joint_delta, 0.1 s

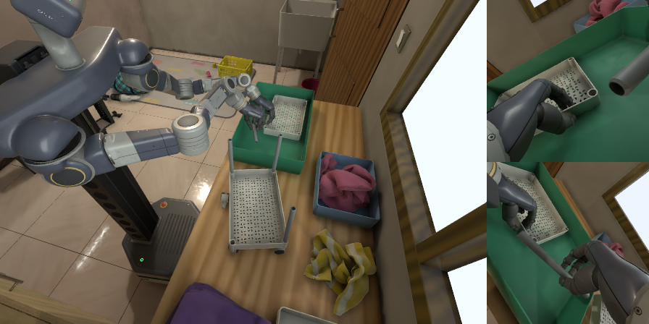R joints -30 90 -97 49 56 -73 69, 507 252 127, 7 -9 -99, 96 29 4, 8, tips 16 35 125, 25 59 125, 2 57 124, -10 43 56, -22 42 51. L joints 72 52 -64 67 78 -58 -30, 560 419 25, 11 -26 -96, -98 15 -16, 5, tips 14 -35 124, 24 -56 124, 6 -55 124, -10 -43 56, -22 -42 51. Torso joints 573. Base. Camera 547 -509 788, -7 64 -76, 99 12 1

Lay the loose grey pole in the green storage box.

R493455471488475543535492t501533485i497486494m502485493r500500500l501499501 L499497500495501503494520t500508500i500489501m500488501r500502505l500502505 T504 B500500500
